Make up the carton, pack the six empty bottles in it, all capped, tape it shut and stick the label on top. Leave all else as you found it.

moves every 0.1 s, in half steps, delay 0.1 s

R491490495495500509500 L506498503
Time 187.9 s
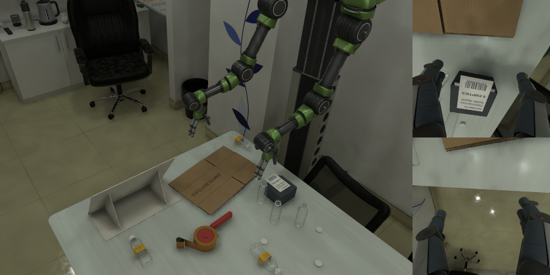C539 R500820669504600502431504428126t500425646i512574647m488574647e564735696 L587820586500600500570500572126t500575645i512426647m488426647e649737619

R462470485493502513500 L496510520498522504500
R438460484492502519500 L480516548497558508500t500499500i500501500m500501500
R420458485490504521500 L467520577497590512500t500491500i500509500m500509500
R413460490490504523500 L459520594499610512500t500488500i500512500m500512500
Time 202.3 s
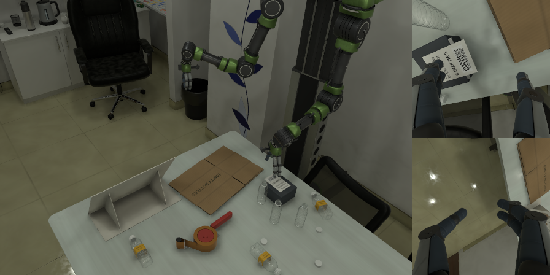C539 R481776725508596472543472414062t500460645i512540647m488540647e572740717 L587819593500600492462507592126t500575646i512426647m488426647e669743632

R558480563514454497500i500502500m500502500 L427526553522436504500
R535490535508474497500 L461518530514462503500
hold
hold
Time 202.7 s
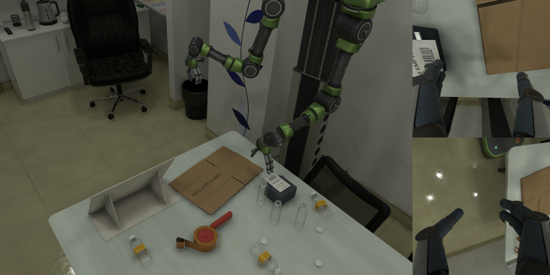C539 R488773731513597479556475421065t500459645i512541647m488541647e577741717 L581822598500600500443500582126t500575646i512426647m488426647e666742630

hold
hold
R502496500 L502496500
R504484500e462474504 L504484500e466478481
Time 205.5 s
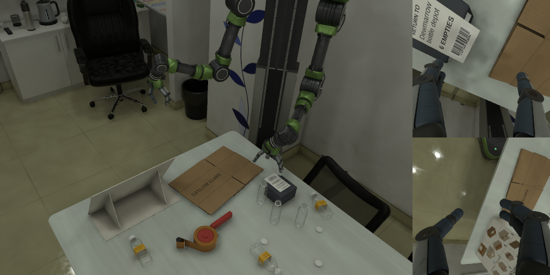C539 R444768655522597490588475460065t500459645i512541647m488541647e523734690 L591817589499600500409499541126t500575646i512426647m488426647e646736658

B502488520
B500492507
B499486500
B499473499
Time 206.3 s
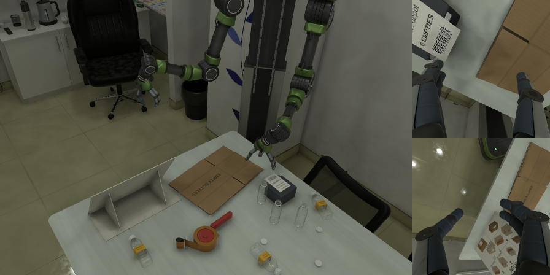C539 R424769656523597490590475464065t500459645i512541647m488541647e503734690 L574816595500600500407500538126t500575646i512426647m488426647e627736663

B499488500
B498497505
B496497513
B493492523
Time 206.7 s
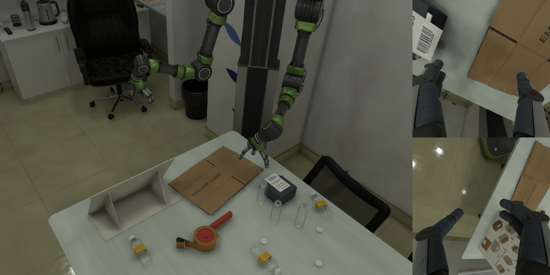C539 R423768655523597490590475465065t500459645i512541647m488541647e500734691 L574816596499600500407500536126t500575646i512426647m488426647e624736666

B490486531
B488481539
B486476546
B484473554
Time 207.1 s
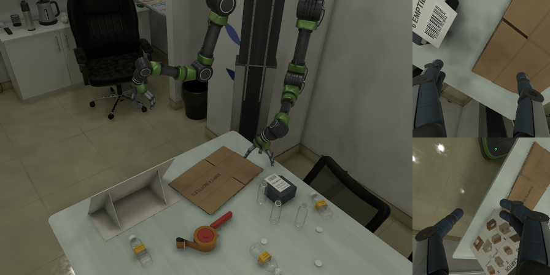C539 R422768642524597493594475476065t500459645i512541647m488541647e496734688 L579816603500600499403500524126t500575646i512426647m488426647e623736676

B483471561
B481469567
B480466572
B479464577
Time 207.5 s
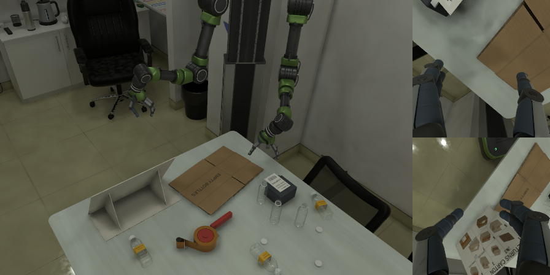C539 R428768622525597498597475495065t500459645i512541647m488541647e490734682 L590816614500600500400500505126t500575646i512426647m488426647e617736694

B478461580
B476460583
B476458585
B476458587
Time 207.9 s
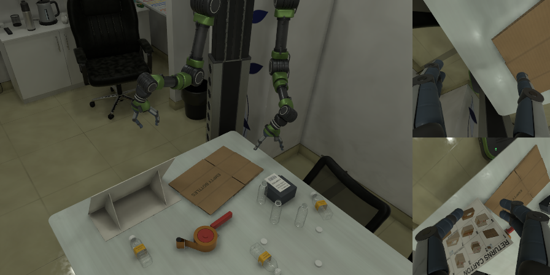C539 R436768603525597503595475516065t500459645i512541647m488541647e485734673 L596816629500600499401500484126t500575646i512426647m488426647e605736715

B476458587
B476459587
B477459585
B477460583
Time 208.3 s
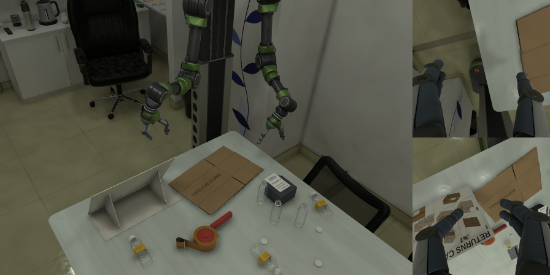C539 R452768582523597509589475539065t500459645i512541647m488541647e482734662 L601816647500600500408500460126t500575646i512426647m488426647e588736732

B478462580
B479464576
B480466570
B481469565
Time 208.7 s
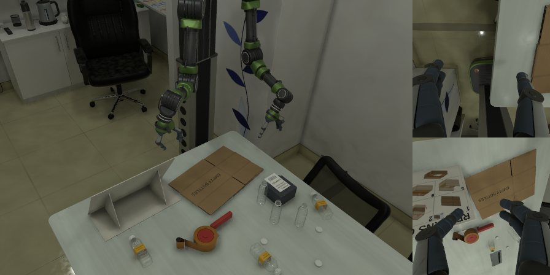C539 R469768568521597514578475557065t500459645i512541647m488541647e481734653 L600816664500600500419500441126t500575646i512426647m488426647e570736744

B483472559
B485476552
B487479544
B489483537
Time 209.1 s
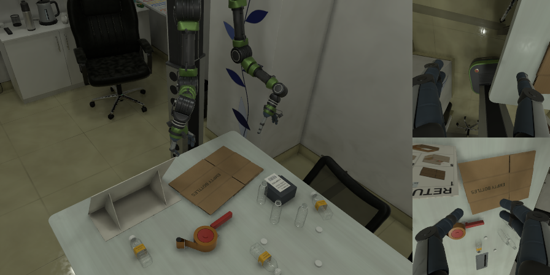C539 R485768560518597517567475570065t500459645i512541647m488541647e482734646 L598816677500600500431500428126t500575646i512426647m488426647e555736750

B492487529
B494491520
B497495511
hold
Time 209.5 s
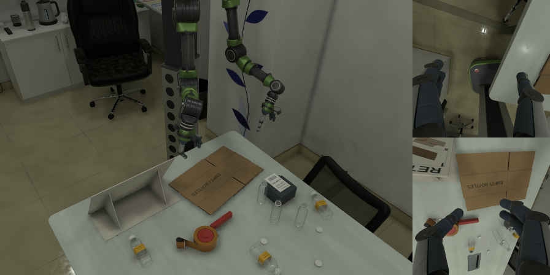C539 R490768558517597518564475573065t500459645i512541647m488541647e483734644 L597816680500600500434500425126t500575646i512426647m488426647e549736752

hold
hold
hold
hold
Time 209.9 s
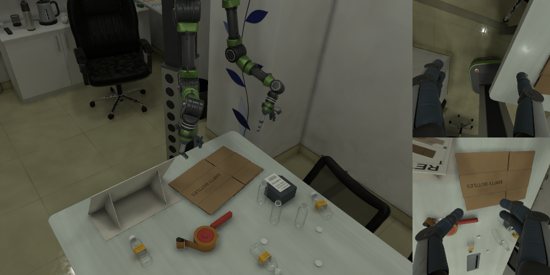C539 R490768558517597518564475573065t500459645i512541647m488541647e483734644 L597816680500600500434500425126t500575646i512426647m488426647e549736752

R505538512498500502500 L498532498
R514578521494500505500 L502566496
R523614528493500509500 L501596492500502500500
R525624530491502509500 L503604492
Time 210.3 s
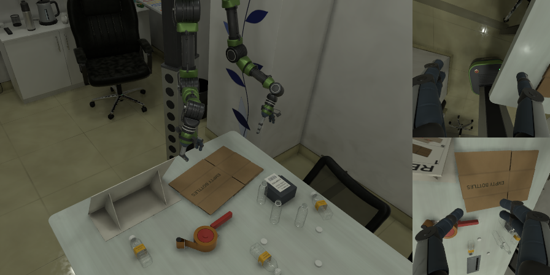C539 R492778560515597517564477573065t500459645i512541647m488541647e483735648 L597824679500600500434500425126t500575646i512426647m488426647e552735749

R520626524493502507500 L499606492
R512628519494502505500 L495600492
R503628508496500502500 L491574495
R496630500 L492544497
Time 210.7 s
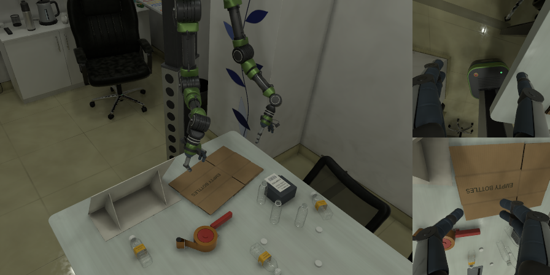C539 R494799563512598514566482573065t500459645i512541647m488541647e483736653 L597841678500600500434500425126t500575646i512426647m488426647e562730739

R491630495 L494520499
R487628489 L496506500
R478622480
R469616469 Lt500500499
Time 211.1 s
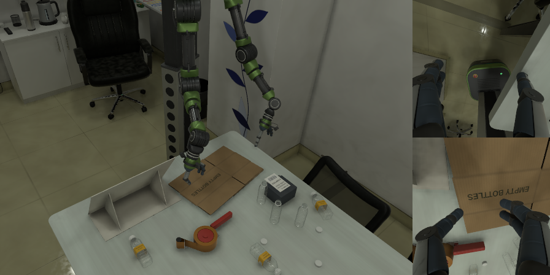C539 R493820561512598514565482574065t500459645i512541647m488541647e484735648 L596843677500600500434500425126t500575646i512426647m488426647e564729737

R469612467
R474608474
R485584487
R496554502
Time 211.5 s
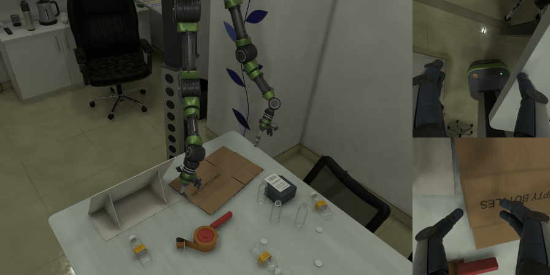C539 R488838556512598513565482574065t500459645i512541647m488541647e485729631 L596843677500600500434500425126t500575645i512426647m488426647e564729737

R507524515 Lt500499500
R514506525500500500500
R523498532502500498500
R530498539504500496500 Lt500500501
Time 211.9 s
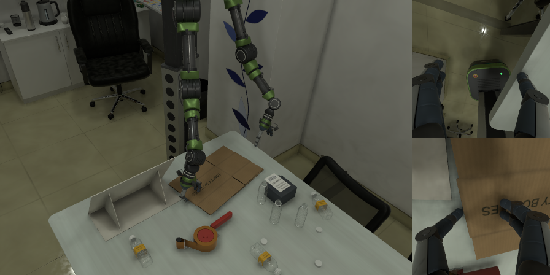C539 R490841558512598513565482574066t500458645i512541647m488541647e486729631 L596843677500600500434500425126t500575645i512426647m488426647e564729737

R536496547506500495500
R543496552508500495500
R545496556507500493500
R548496558507500493500t500501501 Lt500499500
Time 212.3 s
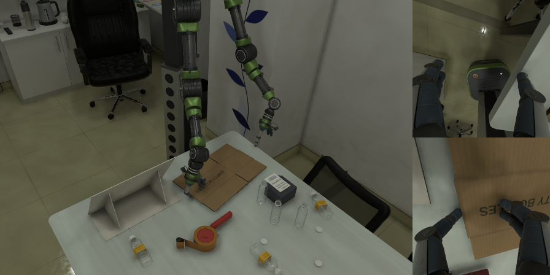C539 R497840565514598516565478573066t500457645i512541647m488541647e486732639 L596843677500600500434500425126t500575646i512426647m488426647e564729737

R548496558507500493500
R545498556
R543500552
R538500547
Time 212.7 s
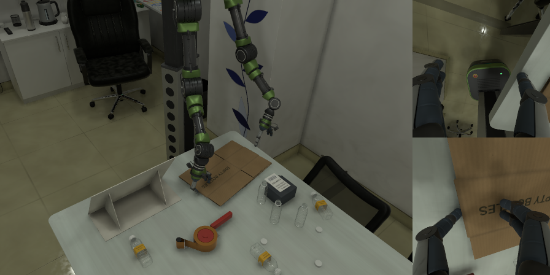C539 R505840575517597519564475572067t500457646i512541647m488541647e487734646 L596843677500600500434500425126t500575645i512426647m488426647e564729737

R534500541t500502500
R527500536
R519500526
hold
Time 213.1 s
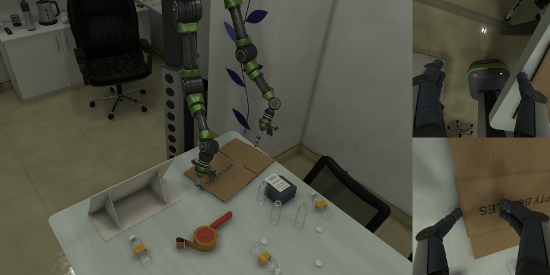C539 R509840580517597519564475572066t500457646i512541647m488541647e487735651 L596843677500600500434500425126t500575645i512426647m488426647e564729737

Rt500502500
hold
hold
R500500502t500502499
hold
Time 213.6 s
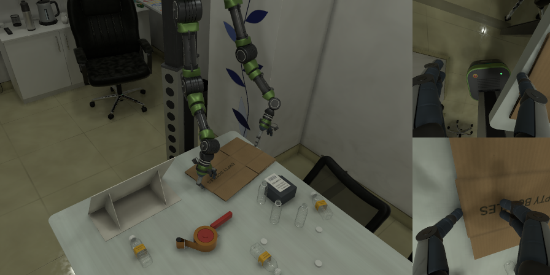C539 R510840580517597519564474572065t500459645i512541647m488541647e487735651 L596843677500600500434500425126t500575645i512426647m488426647e564729737

L500498500
L498496498
hold
Rt500500501
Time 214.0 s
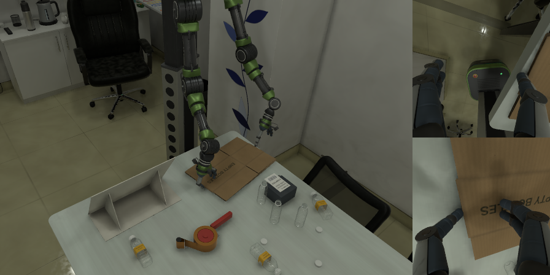C539 R510840580517597520564474572064t500459645i512541647m488541647e487735651 L596843677500600500434500425126t500575645i512426647m488426647e564729736

Rt500499501
hold
hold
R505500512500502500500 L502500498500502500500
R510500521t500498500 L504500496502504500500
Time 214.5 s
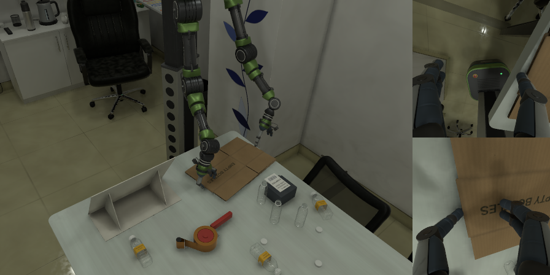C539 R510840581517597519565474572066t500458646i512541647m488541647e487735651 L596843677500600500433500426126t500575645i512426647m488426647e564729736

R510500521500504498500 L506500495
R508500517 Lt500501500
R508502517 Lt500501500
R510502519t500503500
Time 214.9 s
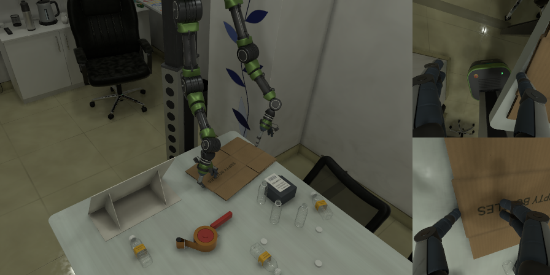C539 R511840583518597518566474571070t500454645i512541647m488541647e487736654 L597843676500600501432500426126t500574646i512426647m488426647e566727734

R510500517t500505500
R507498513t500507500 Lt500502499
R505492510t500509500 Lt500504498
R503484510t500511500
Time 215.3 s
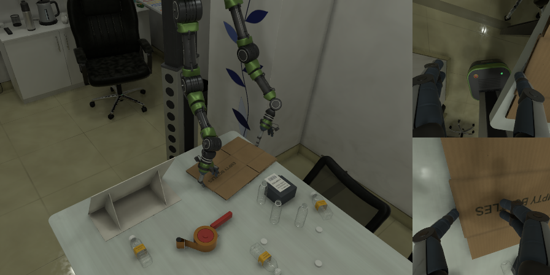C539 R512839584518597518566474571072t500452645i512541647m488541647e486736655 L597843676500600500432500426126t500571647i512426647m488426647e566727734

R503476510t500512500 Lt500507497
R503468510t500513500 Lt500508497
R503460510t500514500
R505454510t500515500 Lt500510496
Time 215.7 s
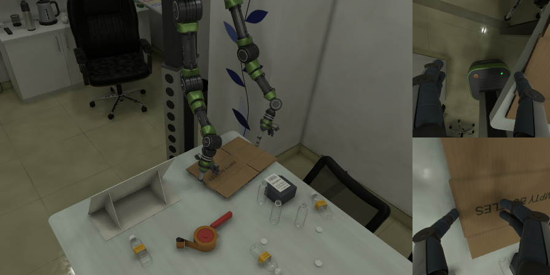C539 R513835584518597518566474571072t500452645i512541647m488541647e485737658 L597843676500600500432500426126t500571647i512426647m488426647e566727734

R505446512t500516500
R509440515t500517499 Lt500511495
R514432523t500518499 Lt500512495
R519432528500500498500t500518499 L496500500t500512494
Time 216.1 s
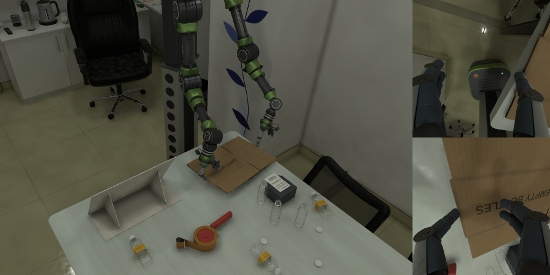C539 R514824585518597517566475571071t500453646i512541647m488541647e484737662 L598843676500600500432500426126t500571648i512426647m488426647e566727734

R517448529t500519499 Lt500513493
Rt500520498 Lt500514492
Rt500518498 Lt500515492
Lt500515493
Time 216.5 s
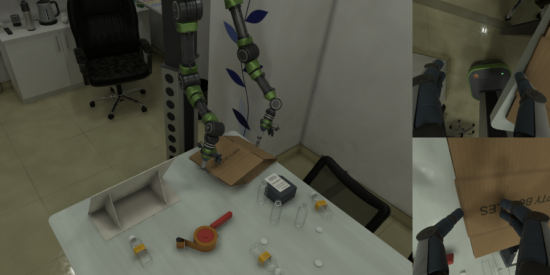C539 R515819587518597516566476571063t500461645i512541647m488541647e482737666 L598843677500600501432501426126t500572646i512426647m488426647e566727734

R503502508 Lt500515493
Rt500511499
R510490517502498496500
R523464534497498490500t500510500 Lt500515493
R537442553493498487500t500509500 Lt500516492
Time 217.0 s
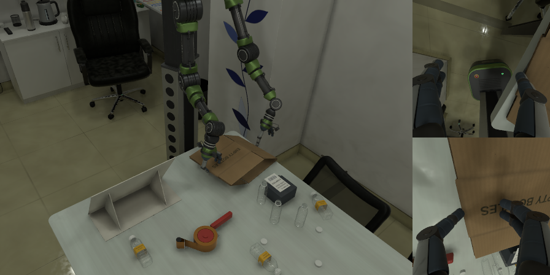C539 R516817588518597516565476572062t500461645i512541647m488541647e481737668 L598843677501600501432501426126t500573646i512426647m488426647e566727734

R548432568491500485500 L494500499
R557436577491500485500t500510500 L496500498t500517491
R564446584492500483500
R571460590493500487500 L496498498t500517491
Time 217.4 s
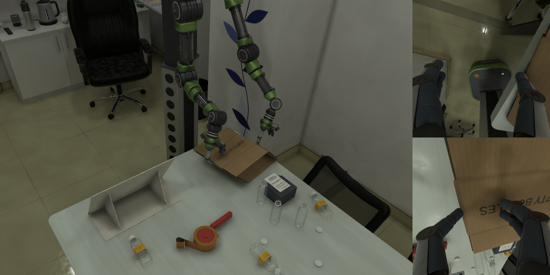C539 R524804598525596508564477574065t500459646i512541647m488541647e475737678 L598843677501600501432501426126t500574646i512426647m488426647e567727734

R577474595493500495500t500510500 Lt500517491
R577486593492500503500
R575498591492500505500t500507499
R566510582493500507500t500497500i500503502m500507500 L507486511
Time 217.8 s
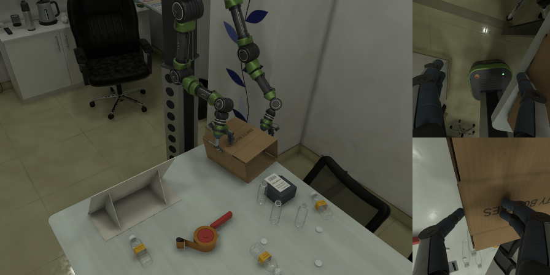C539 R536799610528596505563478574063t500463646i512545645m488541647e469736680 L598843677501600501433502426126t500575645i512426647m488426647e567727734

R556518567493502507500t500492500i500503503m500508500 L534466537
R550522558491502509500t500488500i500501503 L556434565
R550524558491502511500t500490500 L568402582t500506497
R554528561491500513500t500493500i500491502 L564376588t500491505
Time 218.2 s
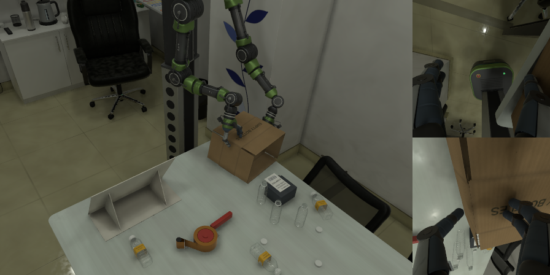C539 R545800620525597502565482574080t500456646i512558646m488548647e469737676 L604838683500600501432501426126t500589638i512426647m488426647e562732744

R558534567494500517500i500488502 L556352585500500500500t500486507
R556540565496500520500i500486502 L543336576
R552542559498502520500i500485501 L532324565t500493503
R536536545499502516500i500485501 L519318552
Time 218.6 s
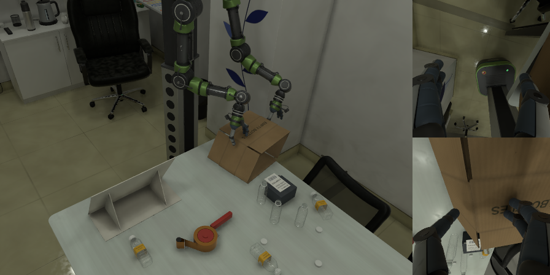C539 R555805631517599500566489574084t500451646i512554647m488548647e477737671 L613814696501600499432500426126t500577645i512426647m488426647e553735754

R521524528499500510500 L510318541
Ri500492500 L501352532
L498406520
R491490493503500506500i500497499 L497456510
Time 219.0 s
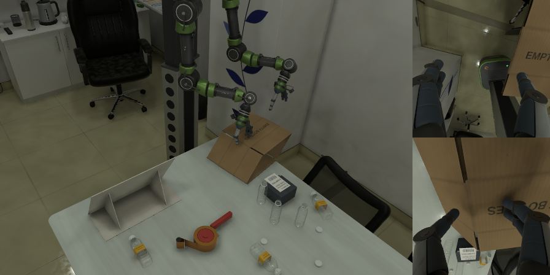C539 R559809635511599499567493574078t500451646i512543647m488548647e482737669 L615786703501600500432500426126t500575645i512426647m488426647e551736757

R482470478507500511500i500499499
R464450457509500515500i500501500
R444440435i500503500
R426442420i500504500
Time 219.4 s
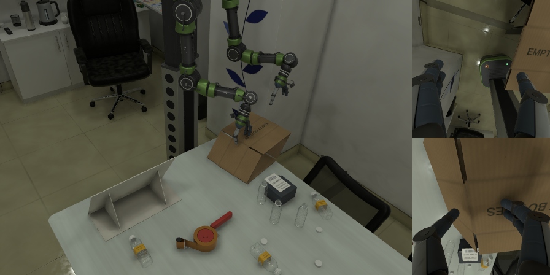C539 R554803630505600504567494574078t500451646i512543647m488548647e482737669 L615784703500600500432500426126t500575645i512426647m488426647e551736757

R413450410i500504500
R425450423i500504500
R449442450i500504500
R476446478 L498500500
